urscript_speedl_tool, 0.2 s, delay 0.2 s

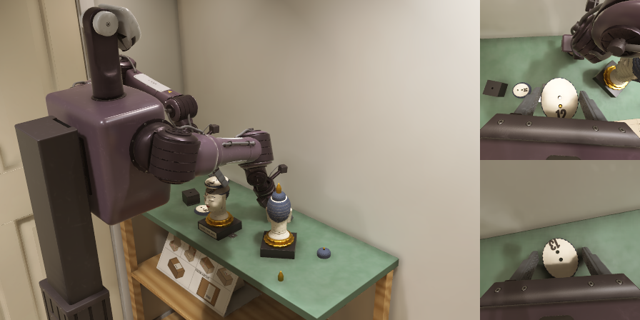R 110 933 1626, 40 87 29, 59 0 -81, 81. L -96 761 1552, 42 87 27, 55 0 -84, 71. Base. Camera 948, -1 41 91, 100 3 0

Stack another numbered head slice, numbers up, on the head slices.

speedl(in_tool([0.001, -0.002, 0.001, 0.00, 0.00, 0.00]), a=5) # right
rq_move(79) # right
speedl(in_tool([-0.020, -0.002, 0.032, -0.01, 0.00, 0.02]), a=5) # left
rq_move(96) # left
set_base([0.000, 0.000, 0.00])
